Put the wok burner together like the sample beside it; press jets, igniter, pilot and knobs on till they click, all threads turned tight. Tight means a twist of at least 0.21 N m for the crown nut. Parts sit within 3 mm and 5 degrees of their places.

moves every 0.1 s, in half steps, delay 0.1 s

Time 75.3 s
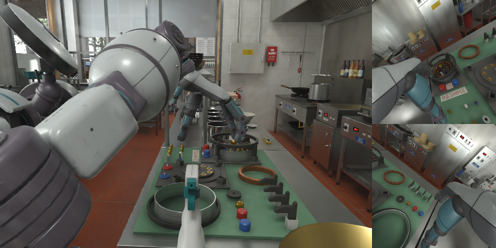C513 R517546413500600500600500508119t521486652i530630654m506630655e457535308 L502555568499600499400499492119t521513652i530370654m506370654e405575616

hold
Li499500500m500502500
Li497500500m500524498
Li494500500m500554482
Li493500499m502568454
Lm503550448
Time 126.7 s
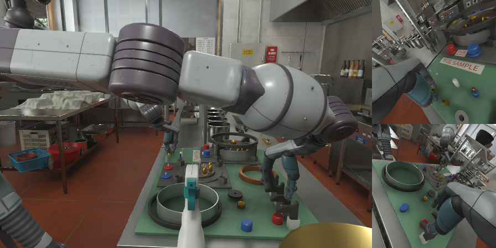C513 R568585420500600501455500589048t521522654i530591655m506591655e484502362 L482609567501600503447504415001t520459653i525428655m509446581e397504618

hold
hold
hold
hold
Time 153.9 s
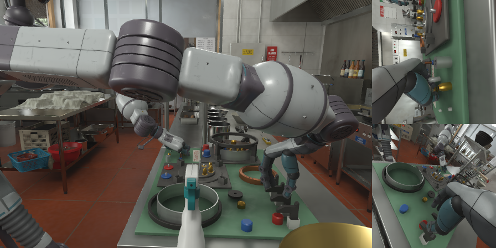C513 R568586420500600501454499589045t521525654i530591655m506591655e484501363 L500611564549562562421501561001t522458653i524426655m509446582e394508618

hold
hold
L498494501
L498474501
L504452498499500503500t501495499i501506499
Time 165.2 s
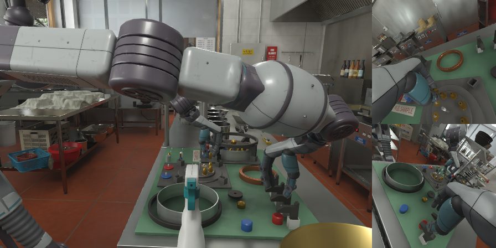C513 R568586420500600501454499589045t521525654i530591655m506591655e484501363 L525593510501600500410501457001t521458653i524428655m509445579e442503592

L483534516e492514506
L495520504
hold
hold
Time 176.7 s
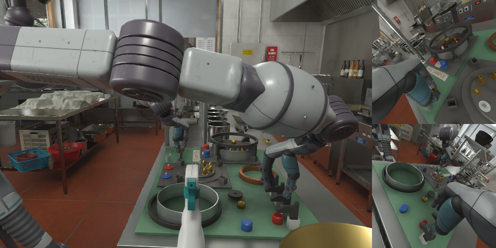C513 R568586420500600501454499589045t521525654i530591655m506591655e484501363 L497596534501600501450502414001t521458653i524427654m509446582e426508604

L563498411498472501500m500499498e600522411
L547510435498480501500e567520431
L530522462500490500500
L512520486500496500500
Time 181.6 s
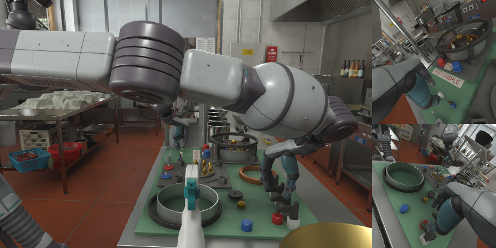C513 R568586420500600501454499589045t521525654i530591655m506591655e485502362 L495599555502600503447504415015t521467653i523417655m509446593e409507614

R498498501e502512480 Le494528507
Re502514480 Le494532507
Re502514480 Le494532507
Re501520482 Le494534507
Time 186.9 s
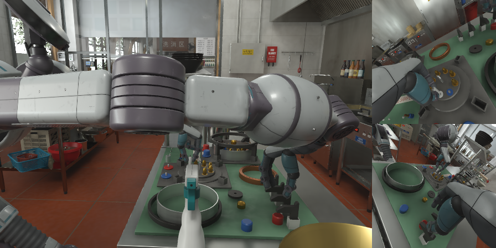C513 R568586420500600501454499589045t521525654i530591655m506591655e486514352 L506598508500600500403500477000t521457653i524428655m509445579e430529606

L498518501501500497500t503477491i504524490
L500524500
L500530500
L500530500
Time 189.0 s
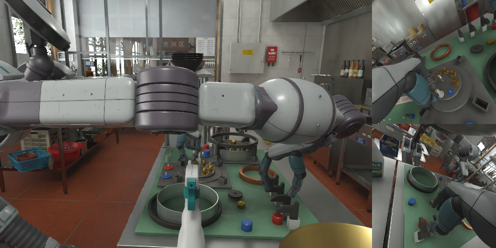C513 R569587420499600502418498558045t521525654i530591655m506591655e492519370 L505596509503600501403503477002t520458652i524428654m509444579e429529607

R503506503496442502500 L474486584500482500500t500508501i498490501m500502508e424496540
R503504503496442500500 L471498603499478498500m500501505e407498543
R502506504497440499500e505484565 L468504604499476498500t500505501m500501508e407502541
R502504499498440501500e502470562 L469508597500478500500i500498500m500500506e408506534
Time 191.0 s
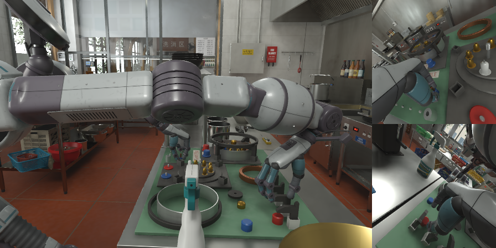C513 R570591420498600499402498478045t521525654i530591655m506591655e496517395 L495609543504600502412504453002t521459653i524426655m508446593e400533620

Lt500496498i500505498m500500499
Lt501491497i502509497m501500496
Lt501487496i502512496
Li502511496m500500496
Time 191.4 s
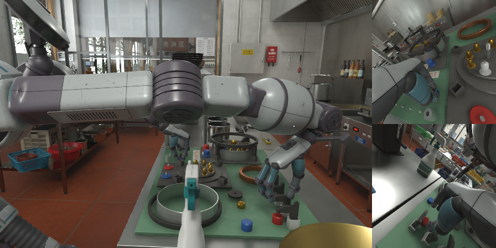C513 R570591420498600499402498478045t521525654i530591655m506591655e496517395 L495609543504600502412504453001t522458653i524428655m508446592e400533620

Rt500499500i500501500m500501500 Lt501487496i502512496m500500496
R496508500t500496500i500503500m500503500 L500496500m500500496
R491518499 L500490500m500500496
R494528500 L499470498501504502500m500500496
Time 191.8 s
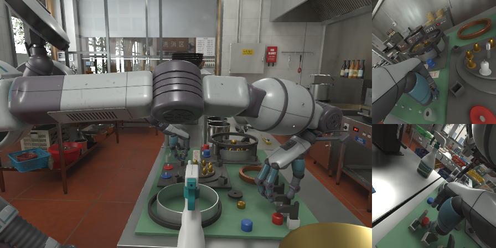C513 R570592420498600499402498478047t521524654i530592655m506592655e496517394 L495609543504600502412504453000t522457653i525428655m509446587e400533620

R498532501e501512508 L501446493501510502500e493478505
R498534501 L507422475499522503500m500500496e494472502
R500530500 L512412452499534503500e506472500
R502528499 L518430419499546503500m500499497e535476490
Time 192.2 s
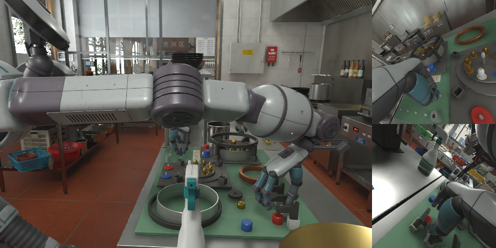C513 R569598420498600499402498478052t521522653i530594655m506594655e496519394 L496598541503600502408503460000t522457653i525428655m509446582e398529620

R504524498 L525460394499554503500e560482482
R506518498 L531486381499556503500e578488474
R506512498 L533500380499556503500
L529516386499550503500
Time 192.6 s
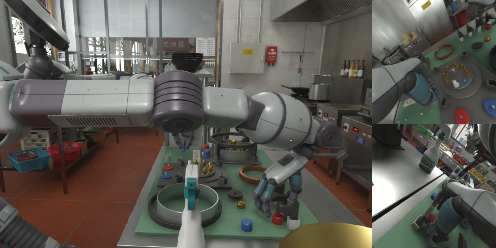C513 R570603420498600499402498478052t521522653i530594655m506594655e496523395 L500588520501600501400501496000t522457653i525428655m509445580e410525616

L523532399497540503500
L514546434497528503500e550516475
L507548469498516501500e524514486
L503534492
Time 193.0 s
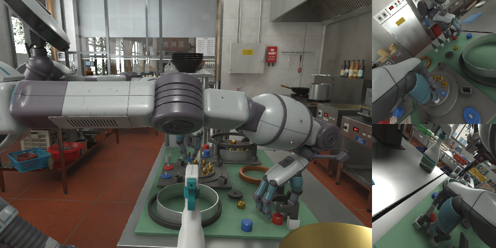C513 R570604420498600499402498478052t521522653i530594655m506594655e496524396 L505594500499600501404499526000t522457653i525428655m509445580e426526609

hold
hold
hold
hold
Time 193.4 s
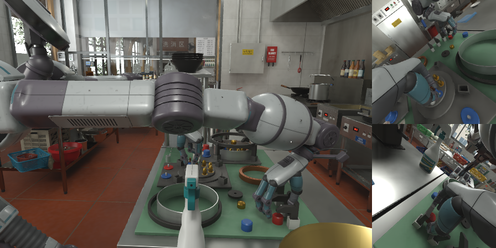C513 R570604420498600499402498478052t521522653i530594655m506594655e496524396 L506598499499600500404499529000t522457653i525428655m509445580e427528608

hold
R500498500
R500496500
hold
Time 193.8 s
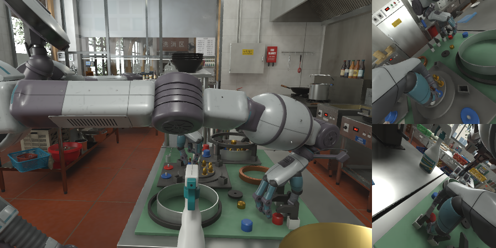C513 R570604420498600499402498478052t521522653i530594655m506594655e496524396 L506598499499600500404499529000t522457653i525428655m509445580e427528608

R500498500
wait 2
R502512499t500504500i500497500m500497500 L500506500499500498500t502485496i502515495
R504524498t500507500i500494500m500494500 L497512499498500496500t503477492i504523491
R504526498 L497516499t503476491i504524490
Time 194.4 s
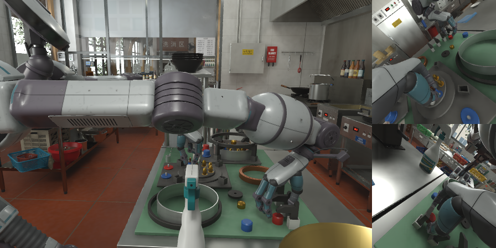C513 R570604420499600499402498478051t521522653i530593655m506593655e496524396 L506598499500600500404500529000t522457653i525428655m509445580e427528609

R503518501t500505500i500494500m500494500 L501518502499500498500t503476491i504525489m500500499
Rt500505500i500494500m500494500 L501524502
Ri500494500m500494500 L500528500
R500500500t500505500i500494500m500494500 L499530498
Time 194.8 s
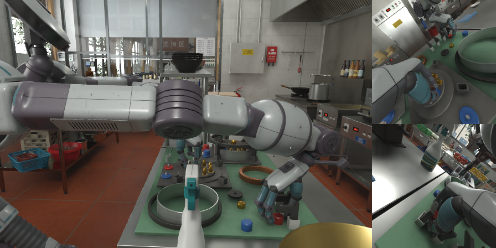C513 R570608420498600499402498478036t521529654i530586655m506586655e496527398 L506602499501600499404501529000t520455652i531430655m509445579e426531609

Rt500505500i500494500m500494500 L500538500
Rt500505500i500494500m500494500 L498538501
Rt500500499i500499500m500494500 L498534501
Rt500507498i500496498m500498498 L500524500
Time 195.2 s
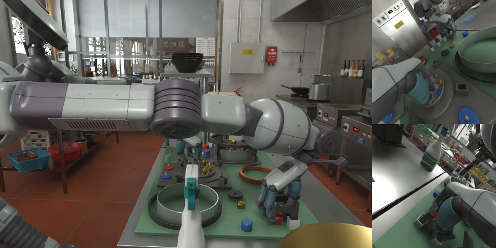C513 R570608420499600499402499478026t522533654i530580655m506579655e496527398 L505603498503600498404504528000t514454651i532433653m509445579e426532609

Rt501517495i500490496m500496497 L501512502e507490497
Rt502525493i500486496m500494497 L500504500e507486497
R502502499t502520495i500489497m500495498 L500498500e503492501
Rt502521494i499487496m500493497
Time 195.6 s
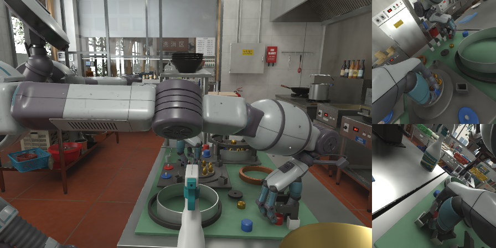C513 R570608420498600499402498478023t521535653i530578654m506578654e496527398 L505603498502600498404502528000t514454651i532433653m509445579e426531609

Rt502523493i499485495m501492497
Rt503525492i499484495m501491497
hold
Lt507483495i496516494
R500498500 Lt502494498i498505498
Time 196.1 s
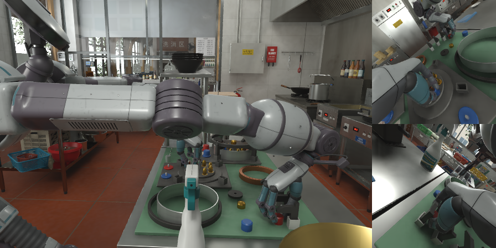C513 R570608420498600499402498478022t521536653i530578654m506578654e496527398 L505603498502600499404502528000t514454651i532433654m509445579e426531609

R498494501 Lt500501500i501500500
R491490504 L502480504
R480484508 L499458509t502500500i502499500
R473474507 L490444532500498500500t501501500
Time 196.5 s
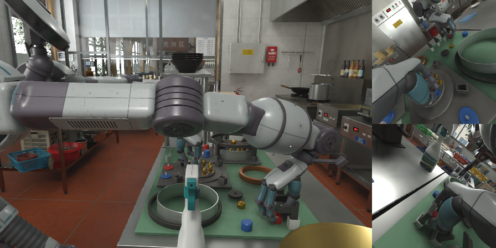C513 R569607420498600499402498478022t521536653i530578655m506579655e496525396 L506600498501600499404502529000t513455651i532431654m509445579e426530609

R469466504 L476448562500496500500t502504500i498495500m500501503
R472458505 L465462593501492502500t504508501i497494499m500501506e400480546
R476450506 L459476615501490502500t505509501i495490500m500500507e380486545
R483446505 L458482623501488502500t505507502i495492501m500500508
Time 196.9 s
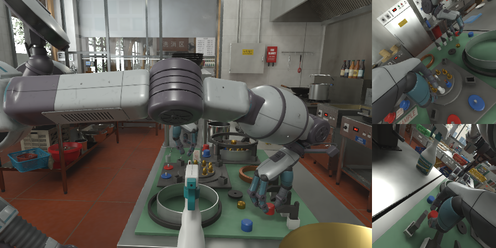C513 R563599422499600499403499478022t521536653i530578655m506579655e495516387 L500591513501600499403501525005t516460652i530425654m509446583e413526615

R487446505 L457484622501486502500m500500507
R479462517501498502500 L459484621501486502500i496499500m500500506
R469476535 L461484620501486502500t501500500m500500504
R449490560500496500500e496470500 L459484621501486502500t501500500
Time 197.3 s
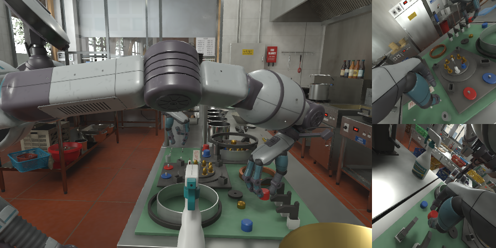C513 R559590424499600499403499477022t521536653i530578655m506579655e494508383 L492587539501600499401501515013t520466654i525419655m509446591e384526623

R435496579500496500500e493466505 L459484621501486502500i499499500
R424498588501494502500e497472514 L458484619501488502500
R421502591501494502500 L462486611501492502500
R422500593500492500500 L471488588500494500500e427510491
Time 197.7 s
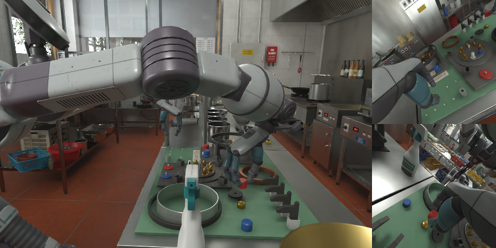C513 R545589441499600499404499474022t521536653i530578655m506579655e493502384 L483584565500600499400500506013t521466654i523418655m509446592e359527624

R422502593500492500500 L480492560500496500500e453510496
R422500593501492502500 L490496532e479506496
R424498592503492501500 Le496500500
R422502593503490501500
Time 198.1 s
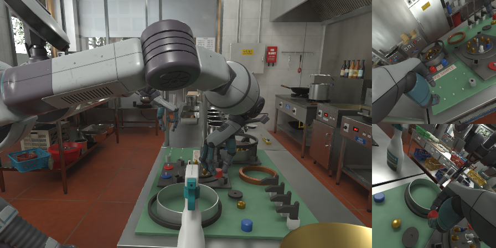C513 R528589461500600498405499468022t521536653i530578655m506579655e492498390 L479582576500600499400500504013t521466654i523418655m509446592e347529622

R422502593503490501500
R422502593501492502500e497490560
R422500593500492500500
R422500593502492499500
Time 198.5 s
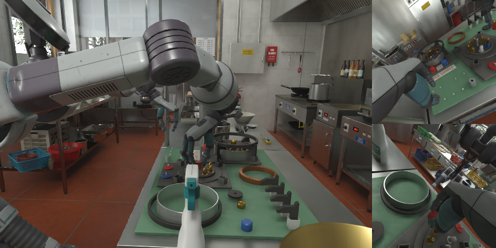C513 R512589481500600499408500462022t521536653i530578655m506579655e492496402 L479582576500600499400500504013t521466654i523418655m509446592e347529622

R421500591503492501500
R423500591503492501500
R423506591502494499500e499532561
R429520586502494499500e510578550
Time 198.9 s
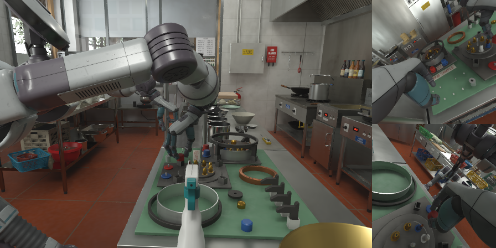C513 R495589500501600499410500456022t521536653i530578655m506579655e491495416 L479582576500600499400500504013t521466654i523418655m509446592e347529622

R439538573e513604538 Le500500500
R462548544501498502500e511598526
R484544520e508578508
R495528504502498499500e505546496
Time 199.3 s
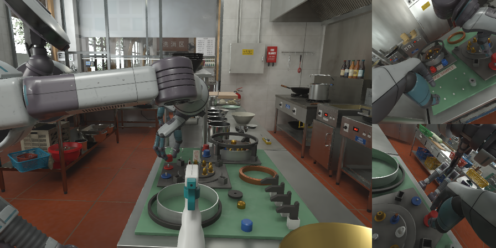C513 R484597514501600499411500454022t521536653i530578655m506579655e492513425 L479582576500600499400500504013t521466654i523418655m509446592e347528622

Re502514499
R500500500
hold
hold
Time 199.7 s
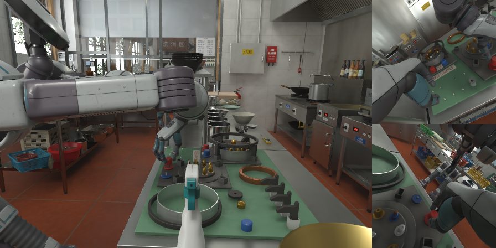C513 R483600514501600500412501453022t521536653i530578655m506579655e493519425 L479582576500600499400500504013t521466654i523418655m509446592e347528622

hold
R498508501499500503500t505535487i499476491m501487495e501518502
R497514503500500504500t506540484i499474489m501486494e502534504
R500518504t506541483i499472488m501485493e502538504
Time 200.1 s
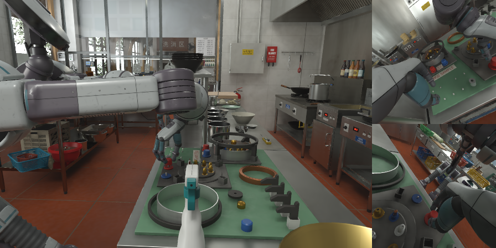C513 R483601514500600500412500453022t522536653i530578654m506578654e493520425 L479582576500600499400500504013t521466654i523418655m509446592e347528622

R501522502e501534497
R501532502e501538502 Le503508501
R501542502t504541483i500473489m500486494e500546500
R501550502e500552500
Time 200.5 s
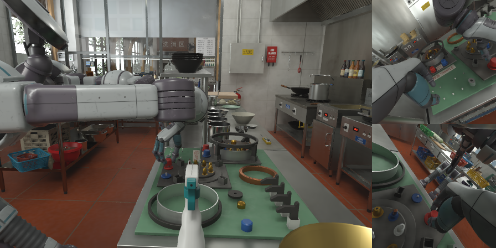C513 R483603514500600500412500453021t523536653i529577654m506578654e493526424 L479582576500600499400500504013t521466654i523418655m509446592e347529622

R498534501e499540498
R498534501e498532501
R498532501498500501500
R498524501e499520503
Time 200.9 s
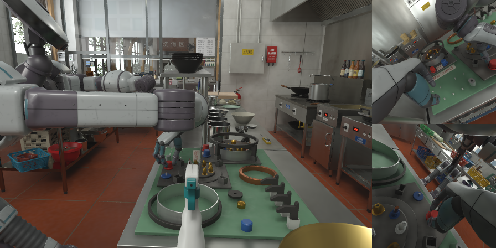C513 R484604514499600500412500453020t523536653i531575653m505576652e493532424 L479581576500600499400500504013t521466654i523418655m509446592e347529622

R498514501e499524498
R498510501e498530496
R498508501e498526501
hold
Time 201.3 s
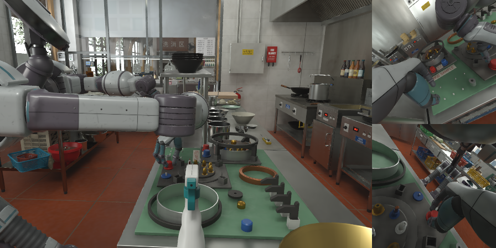C513 R484604514499600500412499453020t523536653i532575654m505577653e493535423 L479582576500600499400500504013t521466654i523418655m509446592e347529622

hold
R498512501t502532488i498481493m501490497 L503512475500508500500t500502500i499499500
R498508501t500511497i499494498m501497499 L503524445500518500500t500505500i499495500
R498490501t500499500i500501500m500501500 L506536415501534497500t500506500i499494500
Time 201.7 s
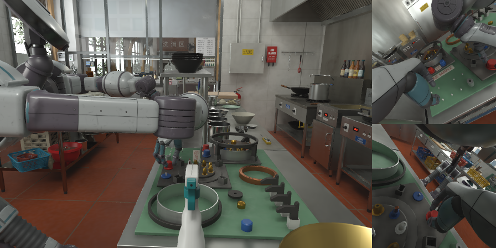C513 R483604514499600500412499453020t523536653i531575654m505577653e493536423 L479583572500600499400500508014t521466654i523418655m509446592e347529622

R501466497 L507544397500548496500
R511438480500496500500m500501500 L505552392498554496500
R525426457500494500500t500499500i500501500m500501500e509426464 L502556400497550497500t501501500
R544446428500492500500t499496500i499506501m500506501e510426442 L503556429497536497500
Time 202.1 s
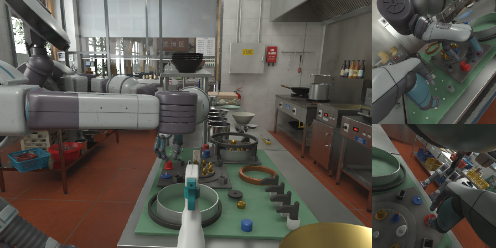C513 R485596512499600500412499452022t524534653i531576654m505578653e494533422 L480593551502600499409502540022t521472654i522412655m509446593e358528624

R558470409498488501500t498493500i499510501m501510501e507424432 L503550460497522497500
R562490399499486503500t498492500i499512501m501512501e505450424 L500532485
R564494398498486501500i499509500m501508501e503470425 L501510497
R563500396498486501500e499462431 L498502501500500500500
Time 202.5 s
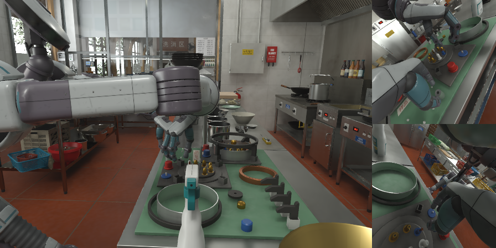C513 R497590492499600500417499444041t522527653i530587655m506589654e495518408 L481601544503600497415504553022t522472654i522412655m509446593e365529624

R566500397498484501500e495454437 L500500500
R564502398500484500500e494456438
R564502398499482498500e488436451
R564500398497482499500e484430457
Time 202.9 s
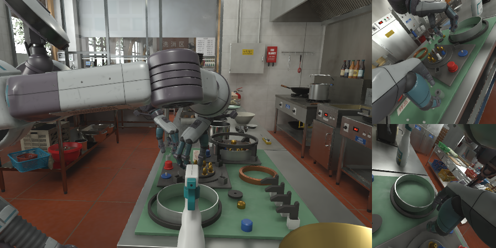C513 R510590470498600500424498435045t522525653i530590654m506591655e495510393 L481602544503600497415504553022t522472654i522412655m509446593e365528624

R564498398497484499500e482438458
R563500396497484499500e484454457
R566500397497482499500e486474452
R566500397499484498500e488488444
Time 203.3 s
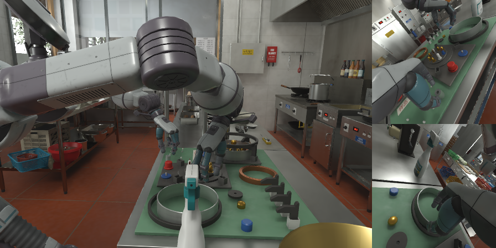C513 R524589448498600499433498426045t522525653i530590654m506591655e491497383 L481601544503600497415504553022t522472654i522412655m509446593e365529624

R564502398499486498500e490500446
R564502398497486499500e487498449
R563510400497486499500e491504456
R556530412499488498500
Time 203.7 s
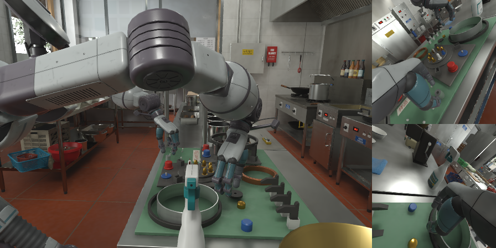C513 R538590426498600498441498419045t522525653i530590654m506591655e489496371 L481602544503600497415504553022t522472654i522412655m509446593e365529624

R545552427499490498500
R527562456497494499500
R513552484497496499500
R502532499
